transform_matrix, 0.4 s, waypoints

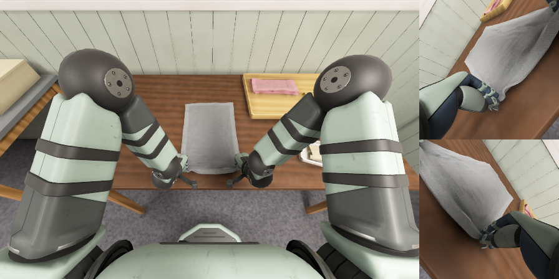R 399 -118 25, 5 1 -100, 99 14 5, 0, tips 13 35 106, 19 46 107, 1 42 105, -10 38 102. L 393 104 27, 5 -1 -100, -99 13 -5, 0, tips 13 -32 105, 19 -42 106, 4 -42 105, -10 -38 102. Base. Head 0 55. Camera 126 0 623, 57 0 -82, 0 -100 0
right matrix: -0.145 0.988 0.053 0.399 0.989 0.145 0.006 -0.118 -0.002 0.054 -0.999 0.025; gripper: 0.000; thumb: 0.013 0.035 0.106; index: 0.019 0.046 0.107; middle: 0.001 0.042 0.105; ring: -0.010 0.038 0.102
left matrix: -0.133 -0.990 0.049 0.393 -0.991 0.132 -0.007 0.104 0.001 -0.050 -0.999 0.027; gripper: 0.000; thumb: 0.013 -0.032 0.105; index: 0.019 -0.042 0.106; middle: 0.004 -0.042 0.105; ring: -0.010 -0.038 0.102
base: 0.000 0.000 0.000
head: 0.001 0.961

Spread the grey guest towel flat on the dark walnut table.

right matrix: -0.145 0.988 0.053 0.396 0.989 0.145 0.005 -0.119 -0.003 0.053 -0.999 0.024; thumb: 0.017 0.067 0.089; index: 0.016 0.026 0.097; middle: 0.004 0.036 0.100; ring: -0.011 0.041 0.103
left matrix: -0.133 -0.990 0.049 0.392 -0.991 0.133 -0.006 0.105 0.000 -0.050 -0.999 0.025; thumb: 0.017 -0.062 0.089; index: 0.016 -0.025 0.097; middle: 0.004 -0.036 0.101; ring: -0.011 -0.041 0.103
